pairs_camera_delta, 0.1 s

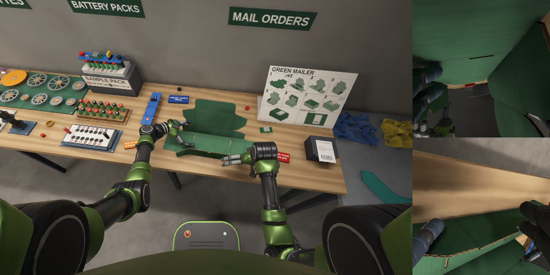R 120 118 866, -64 27 72, -77 -10 -64, 85, tips 0 -52 145, 12 50 147, -12 50 147. L -72 -14 978, 84 29 46, 17 -95 28, 85, tips 0 52 146, 12 -51 147, -12 -50 146. Base. Head 0 60. Camera 878, 0 -50 -87

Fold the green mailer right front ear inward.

R: position x=+7 y=-37 z=+23 rotation rx=+0.0 ry=+0.7 rz=+0.2 grip=+1 thumb thumb_x=+0 thumb_y=+0 thumb_z=+0 index index_x=+0 index_y=+0 index_z=+0 middle middle_x=+0 middle_y=+1 middle_z=+0 | L: position x=+1 y=+7 z=+8 rotation rx=+2.2 ry=-0.3 rz=+0.3 grip=-2 thumb thumb_x=+0 thumb_y=-1 thumb_z=+0 index index_x=+0 index_y=+0 index_z=+1 middle middle_x=+0 middle_y=+0 middle_z=+0 | base forward=+0 left=+0 turn_left=+0.0
